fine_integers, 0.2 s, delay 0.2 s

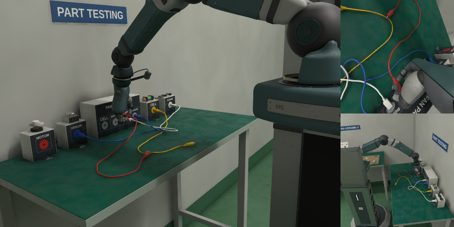R 60 -658 869, -56 -36 -75, 76 16 -64, 2, tips 19 34 107, 18 57 108, 6 45 62. Base. Camera 734 239 1148, -69 -69 -24, -70 71 -3
6033,-65794,86879,-16264,-21886,9642,209,1853,3423,10691,1831,5739,10832,634,4525,6229,0,0,0

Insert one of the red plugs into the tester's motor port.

6313,-67029,85178,-15944,-22094,9763,0,1919,4154,10364,2027,5053,10452,636,4449,6276,-1,0,0
